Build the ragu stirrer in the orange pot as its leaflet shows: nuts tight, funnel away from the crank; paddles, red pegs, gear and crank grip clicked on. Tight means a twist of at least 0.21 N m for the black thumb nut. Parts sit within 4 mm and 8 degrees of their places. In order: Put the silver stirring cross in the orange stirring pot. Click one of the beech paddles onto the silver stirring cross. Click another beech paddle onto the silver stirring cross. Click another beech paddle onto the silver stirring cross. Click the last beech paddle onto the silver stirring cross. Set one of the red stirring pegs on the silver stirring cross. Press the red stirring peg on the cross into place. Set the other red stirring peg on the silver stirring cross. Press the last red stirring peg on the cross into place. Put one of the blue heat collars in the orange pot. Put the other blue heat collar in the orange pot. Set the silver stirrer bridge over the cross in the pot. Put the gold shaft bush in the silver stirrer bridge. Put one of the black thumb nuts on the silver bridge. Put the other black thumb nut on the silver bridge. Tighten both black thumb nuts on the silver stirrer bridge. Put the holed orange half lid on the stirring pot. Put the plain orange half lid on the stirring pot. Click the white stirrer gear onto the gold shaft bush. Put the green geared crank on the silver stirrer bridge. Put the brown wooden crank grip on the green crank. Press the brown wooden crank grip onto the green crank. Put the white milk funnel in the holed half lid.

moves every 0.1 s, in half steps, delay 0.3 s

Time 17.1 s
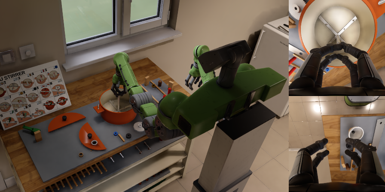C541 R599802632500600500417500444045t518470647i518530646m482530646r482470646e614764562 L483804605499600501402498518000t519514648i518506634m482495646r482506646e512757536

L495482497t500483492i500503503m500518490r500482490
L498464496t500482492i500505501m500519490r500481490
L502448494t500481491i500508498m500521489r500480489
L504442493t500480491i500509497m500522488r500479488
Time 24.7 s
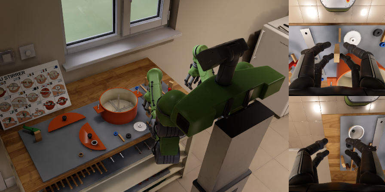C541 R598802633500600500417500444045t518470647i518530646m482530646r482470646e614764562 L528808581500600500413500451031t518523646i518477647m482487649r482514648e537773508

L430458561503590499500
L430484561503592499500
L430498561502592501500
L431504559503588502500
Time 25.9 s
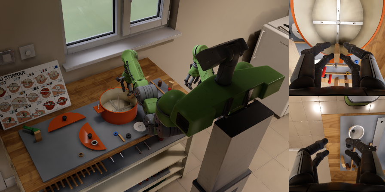C541 R598802633500600500417500444045t518470647i518530646m482530646r482470646e614764562 L495805611501600499443501582031t518523646i518477647m482487649r482514648e519747538

hold
hold
hold
hold
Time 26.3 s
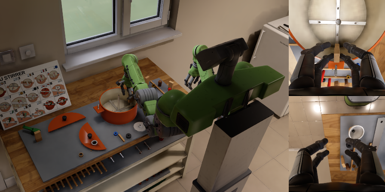C541 R598802634500600500417500444045t518470647i518530646m482530646r482470646e614764562 L495811611500600500443500582031t518523646i518477647m482487649r482514648e519751538

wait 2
L501506498498500499500
L502514501497498498500
L502516501
L501516498
L501520496
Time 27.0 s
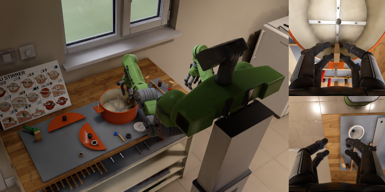C541 R598802633500600500417500444045t518470647i518530646m482530646r482470646e614764562 L495811611500600499443501582031t518523646i518477647m482487649r482514648e519751538

L501524496
L501522496
L499516497
L499512497
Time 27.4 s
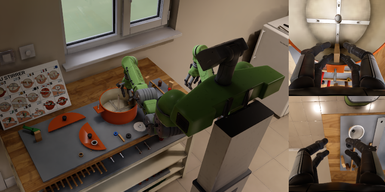C541 R598802634500600500417500444045t518470647i518530646m482530646r482470646e614764562 L496816612501600498442502581031t518523646i518477647m482487649r482514648e519753539

L501512496
L501512496
hold
hold
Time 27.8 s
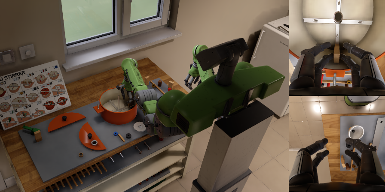C541 R598802633500600500417500444045t518470647i518530646m482530646r482470646e614764562 L496819612501600499442502581031t518523646i518477647m482486649r482513648e519754539

hold
L501502496
L501498496
L502496494499502502500
L502494494
hold
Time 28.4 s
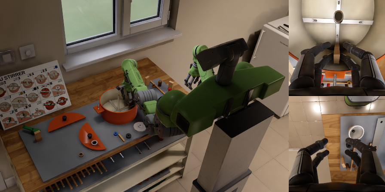C541 R598802633500600500417500444045t518470647i518530646m482530646r482470646e614764562 L496820612501600499442502581031t518523646i518477647m482486649r482513648e519755539

L501494496
hold
hold
Lm500492500r500508500
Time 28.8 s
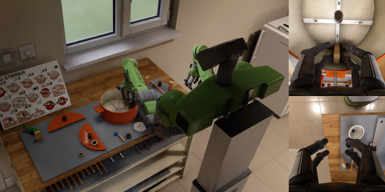C541 R598802634500600500417500444045t518470647i518530646m482530646r482470646e614764562 L496819612501600498443502582031t518523646i518477647m482486649r482513648e519755539

Lm500489500r500511500
hold
Lm500492500r500508500
Lm500499499r500502499
Lm500501498r500499499
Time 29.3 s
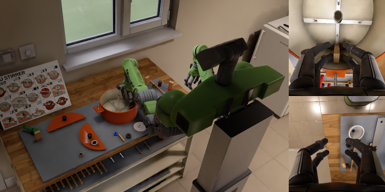C541 R598802634500600500417500444045t518470647i518530646m482530646r482470646e614764562 L496819612500600498443502582031t518523646i518477647m482479649r482520648e519755539

Lr500498499
Lm500501499r500499499
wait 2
R491500506500496500500t500505500i500496500m500496500r500504500e498498503 L501484496e498508503
R478506519500492500500 L501464496
R460512538500484500500t500505500i500496500m500496500r500504500 L496438495
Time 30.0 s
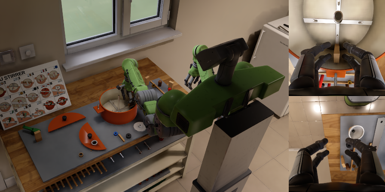C541 R598802634500600500417500444045t518470647i518530646m482530646r482470646e614764562 L496819612500600498443502582031t518523646i518477647m482477647r482523647e519755539

R442516557500476500500t500503500i500496500m500496500r500504500 L490414490
R427522572502470501500t500503499i500496499m500496499r500504499e458488573 L473410472
R420524579503468499500t500512496i500484495m500484495r500516495 L452420453
R425524572504470501500t500502500i500499500m500499500r500501500 L433446435
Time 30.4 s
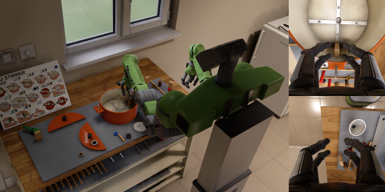C541 R591804640500600499423500436035t518475647i518527646m482527646r482473646e612763567 L496809611500600499443501582031t518523646i518477647m482477647r482523647e519754539

R434524562505474503500t500507498i500490498m500490498r500510498 L419472421498500499500
R456522540505482503500t500494502i500506503m500506503r500494503e481494531 L410486412e461514454
R477520520503490502500 L406490410500500500500
R491512506 L405492409
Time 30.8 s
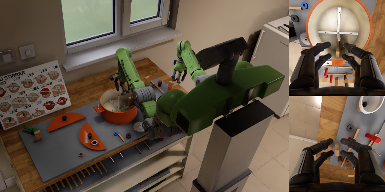C541 R575810656501600498439499421020t518482645i518518644m482518644r482482644e602759583 L484795601500600499443501582031t518523646i518477647m482477647r482523647e515746533

L405492409
L405496409
L406494410
R499500497 L414494417
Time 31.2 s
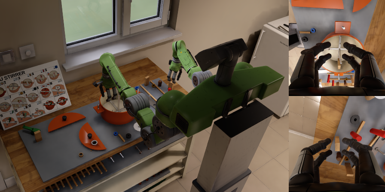C541 R570814661500600499445499417029t518478646i518522647m482522647r482478647e598757590 L464793583500600500443500582031t518523646i518477647m482477647r482523647e508749521

L423494428
L444496447
L469496467502500501500
L488498482
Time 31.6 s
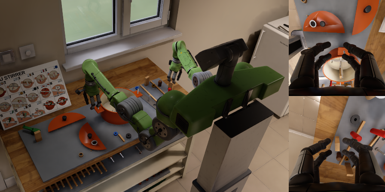C541 R570814661500600499444499417029t518477647i518523647m482523647r482477647e599758589 L444792564501600500443500582031t518523646i518477647m482477647r482523647e499747513

L499498494
L503498499499500502500
hold
R501498498 L501498498
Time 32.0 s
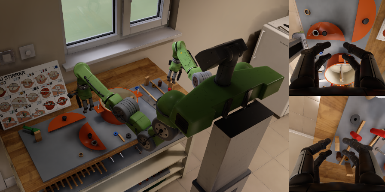C541 R570814661500600500444500417029t518477647i518523647m482523647r482477647e599758589 L438791558501600501443500582031t518523646i518477647m482477647r482523647e495746509

hold
hold
hold
R504514493e498496503 Le495510504
R506528492503502499500
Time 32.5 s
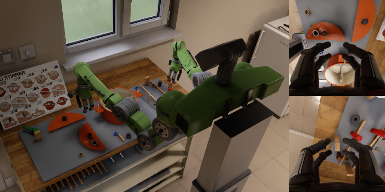C541 R570814661500600500444500417029t518477647i518523647m482523647r482477647e599758589 L438791558500600500443500582031t518523646i518477647m482477647r482523647e495746509

R504536493
R502534497
R502520497
Re497518505
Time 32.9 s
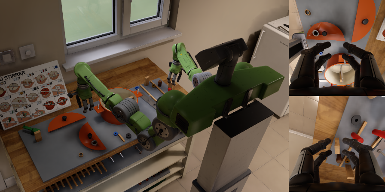C541 R571818660500600500444501417029t518477647i518523647m482523647r482477647e599759588 L438791558500600500443500582031t518523646i518477647m482477647r482523647e495747510

hold
R501498498
hold
Rm500491500r500509500
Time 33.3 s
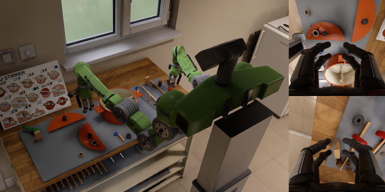C541 R571822660500600501444501417029t518477647i518523647m482523647r482477647e599762587 L438791558500600500443500582031t518523646i518477647m482477647r482523647e495747510

Rm500489500r500511500
Rm500488499r500512499
Rm500489499r500511499
Rm500487497r500513497
Rm500486496r500514496
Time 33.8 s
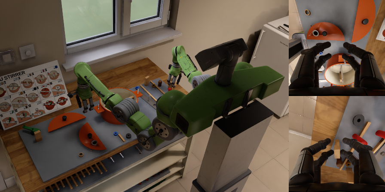C541 R571822660500600501444501417029t518477647i518523647m482515647r482485647e599762588 L438791558500600500443500582031t518523646i518477647m482477647r482523647e495747510

Rm500486495
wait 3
R501484496
R497466493500496500500
R480446484500490500500e488484499
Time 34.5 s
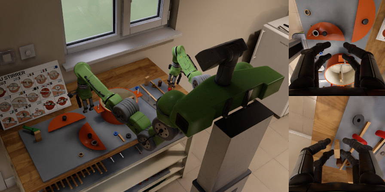C541 R571822660500600501444501417029t518477647i518523647m482514648r482487648e599762588 L438791558500600500443500582031t518523646i518477647m482477647r482523647e495747510

R460434470500482500500
R434432455500470500500
R414434442498462499500
R404438435498458499500
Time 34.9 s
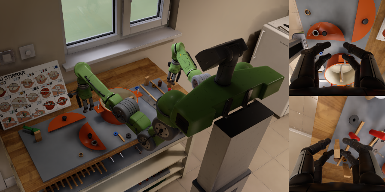C541 R568814658500600501448501414029t518477647i518523647m482514648r482487648e598761587 L438791559500600500443500582031t518523646i518477647m482477647r482523647e495747510

R402438434498456499500
R405440433498456499500
R405438433499456502500
R405440433499458502500
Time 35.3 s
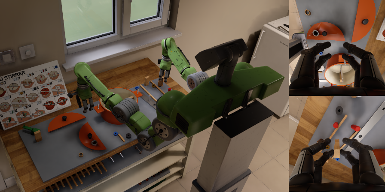C541 R549800646500600501475501403029t518477647i518523647m482514648r482487648e590754581 L437791558500600500443500582031t518523646i518477647m482477647r482523647e495747510

R402442434499456502500
R401458433500454500500
R397478430500454500500
R397504430499454502500
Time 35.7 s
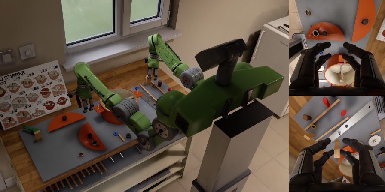C541 R528787632500600501507501400029t518477647i518523647m482514648r482487648e580744576 L437791558500600500443500582031t518523646i518477647m482477647r482523647e495747510

R402524434499456502500
R422542444499462502500
R443554459501472503500
R470574477501486503500
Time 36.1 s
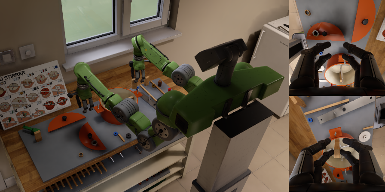C541 R505785617501600500541500409030t518477647i518523647m482514648r482487648e567737571 L437791558500600500443500582031t518523646i518477647m482477647r482523647e495748510

R491584492501496503500
R503572499
R506548502
R504522501501500503500
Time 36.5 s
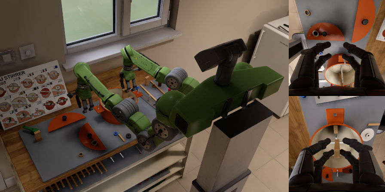C541 R493799609502600500557499418030t518477647i518523647m482514648r482487648e558741568 L437791558500600500443500582031t518523646i518477647m482477647r482523647e495748510

R506506499
hold
hold
hold
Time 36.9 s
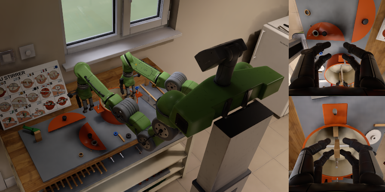C541 R493807609501600500557500418030t518477647i518523647m482514648r482487648e558748567 L437791558500600500443500582031t518523646i518477647m482477647r482523647e495748510

hold
hold
R506498499
hold
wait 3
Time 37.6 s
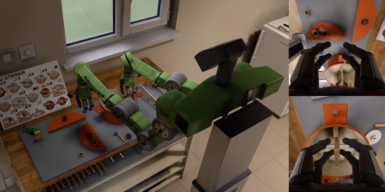C541 R494808609500600500557500418030t518477647i518523647m482514648r482487648e559749567 L437791558500600500443500582031t518523646i518477647m482477647r482523647e495747510

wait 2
R504508501502500501500
R503520502503500502500
R503526502
R504524501502500501500
R504526501
R504530498
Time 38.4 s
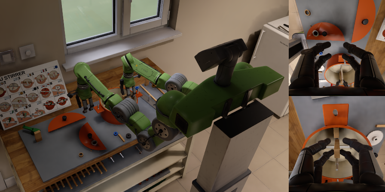C541 R494810610500600501557501418030t518477647i518523647m482514648r482487648e559751567 L437791558500600500443500582031t518523646i518477647m482477647r482523647e495748510

R504524498
R504518498
R504514498
R504512498
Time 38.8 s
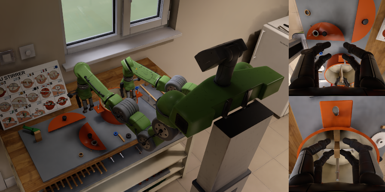C541 R494816610500600502557502418030t518477647i518523647m482514648r482487648e559754567 L437791558500600500443500582031t518523646i518477647m482477647r482523647e495748510

R506510499
hold
hold
R506502499
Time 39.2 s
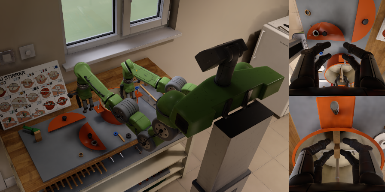C541 R493819610499600502557502418030t518477647i518523647m482514648r482487648e559755567 L438791558500600500443500582031t518523646i518477647m482477647r482523647e495747510

R506498499
R504494498
R504492498
hold
hold
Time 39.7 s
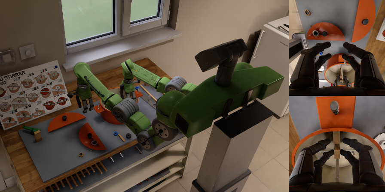C541 R493819610499600502557502418030t518477647i518523647m482514648r482487648e560755567 L437791558500600500443500582031t518523646i518477647m482477647r482523647e495748510

hold
Rm500511500r500489500
hold
R506494499m500510499r500490499
Rm500506499
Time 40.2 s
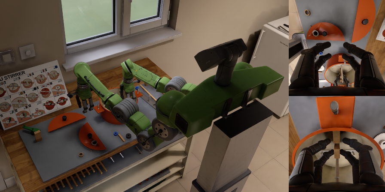C541 R494819610500600502557502418030t518477647i518523647m482514648r482486649e560755567 L437791558500600500443500582031t518523646i518477647m482477647r482523647e495747510

Rm500501499r500499499
Rm500499499r500501499
hold
R504498498
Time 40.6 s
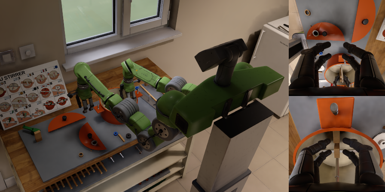C541 R494818610499600502557502418030t518477647i518523647m482524647r482476647e560755567 L437791558500600500443500582031t518523646i518477647m482477647r482523647e495748510

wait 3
R504482498
R506460499
R508434503500506500500
R514418507500514500500
R532418524500538500500
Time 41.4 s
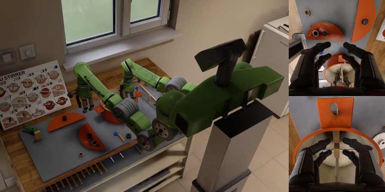C541 R494817610499600502557502418030t518477647i518523647m482523647r482477647e560755567 L437791558500600500443500582031t518523646i518477647m482477647r482523647e495748510

R552434540498562499500
R568460553498582499500
R575480561498592499500
R577494564498594499500
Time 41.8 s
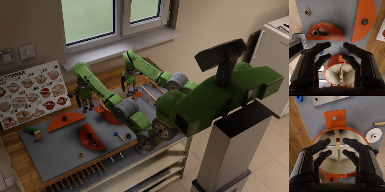C541 R496801613499600502545503411030t518477647i518523647m482523647r482477647e561749568 L437791558500600500443500582031t518523646i518477647m482477647r482523647e495747510

R577502564498596499500
R575510563500596500500
R575518561500594500500
R575526561500594500500
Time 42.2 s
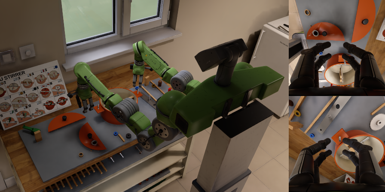C541 R511796625500600501481501402030t518477647i518523647m482523647r482477647e568750574 L437791558500600500443500582031t518523646i518477647m482477647r482523647e495747510

R577528562500594500500
R575528563500594500500
R574526562502594501500
R575526561502594501500
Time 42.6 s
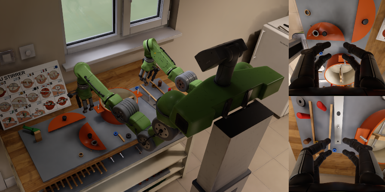C541 R527800639501600501421501439030t518477647i518523647m482523647r482477647e575756582 L437791558500600500443500582031t518523646i518477647m482477647r482523647e495748510

R573526559502594501500
R570524557502588501500
R563522550502578501500
R546516536502558501500
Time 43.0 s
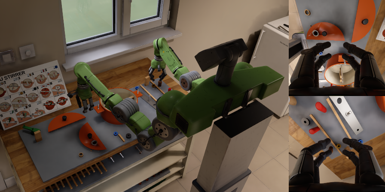C541 R542806653500600500400501505030t518477647i518523647m482523647r482477647e583760589 L437791558500600500443500582031t518523646i518477647m482477647r482523647e495748510

R530508520502536501500
R514502507502518501500
hold
hold
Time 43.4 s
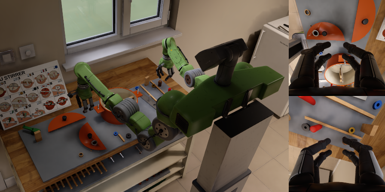C541 R555811665500600500419500559030t518477647i518523647m482523647r482477647e589759596 L438791558500600500443500582031t518523646i518477647m482477647r482523647e495748510

hold
hold
R501498496
R500498493
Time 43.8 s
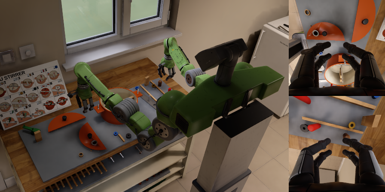C541 R557812666499600500424499565030t518477647i518523647m482523647r482477647e590759596 L438791558500600500443500582031t518523646i518477647m482477647r482523647e495748510

hold
hold
hold
B502503500
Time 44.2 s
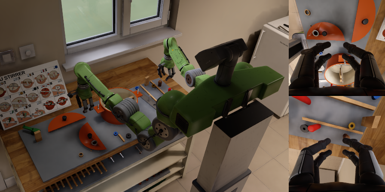C541 R556812666499600500424499565030t518477647i518523647m482523647r482477647e590759596 L438791558500600500443500582031t518523646i518477647m482477647r482523647e495748510

B509511500
B520522501
B529533502
R487500498499500497500 B534539502
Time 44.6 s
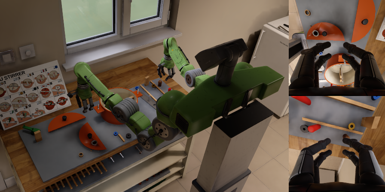C541 R556812666499600500424499565030t518477647i518523647m482523647r482477647e589759596 L437791558500600500443500582031t518523646i518477647m482477647r482523647e494748510

R489500498 B534540502
B531536501
B523527501
B513515501
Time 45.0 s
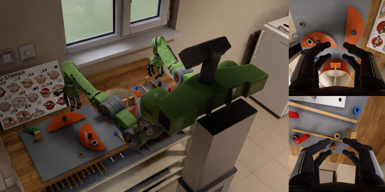C541 R535812668500600500424500565030t518477647i518523647m482523647r482477647e572758598 L417792560500600500442500582031t518523646i518477647m482477647r482523647e477748512

hold
hold
hold
hold
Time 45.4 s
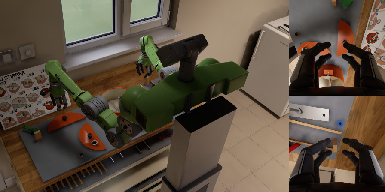C541 R520812669501600500424500564030t518477647i518523647m482523647r482477647e556759600 L402792561501600500442500581031t518523646i518477647m482477647r482523647e462748512

hold
R492500497
hold
hold
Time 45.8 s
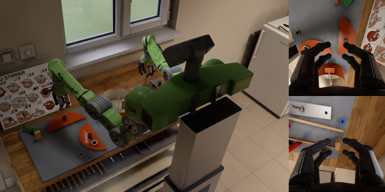C541 R523812669500600500424500564030t518477647i518523647m482523647r482477647e556759600 L405791561500600500442500582031t518523646i518477647m482477647r482523647e462747512

hold
hold
hold
hold
